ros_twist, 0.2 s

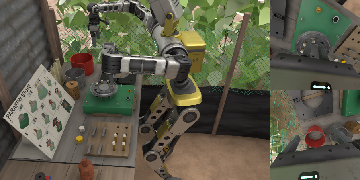R 423 -363 236, 0 0 -100, 19 98 0, 110. L 348 -44 136, 0 -1 -100, 0 100 -1, 23. Base. Camera 363 1114 947, -10 -79 -60, -99 13 0

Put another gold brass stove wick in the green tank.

right_twist: {linear: {x: 0.000, y: 0.000, z: 0.000}, angular: {x: 0.00, y: 0.00, z: 0.00}}
right_gripper: {position: 0.110}
left_twist: {linear: {x: -0.003, y: 0.160, z: 0.031}, angular: {x: 0.00, y: 0.00, z: 0.00}}
left_gripper: {position: 0.023}
cmd_vel: {linear: {x: 0.000, y: 0.000}, angular: {z: 0.00}}
